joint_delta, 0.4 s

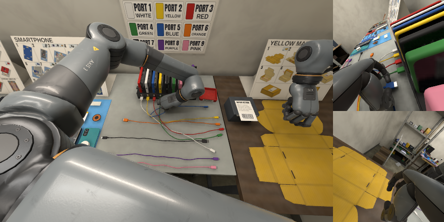R joints 107 68 -128 80 -59 99 5, 483 -347 165, 3 -9 -100, -98 -21 -1, 13, tips 17 26 108, 26 67 109, 6 44 75, -13 40 67. L joints 86 34 -106 80 -92 96 6, 487 144 11, 18 13 -98, 51 -86 -2, 4, tips 17 -32 108, 25 -58 110, 6 -45 63, -14 -43 55. Torso joints 636. Base. Head 18 58. Camera 116 22 577, 51 17 -84, 31 -95 0

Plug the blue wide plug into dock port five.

R500500500500500500500501t500500500i500500500m500500500r500500500 L500500500500500500500496t502491496i499509495m500500500r500500500 B500500500 E500500
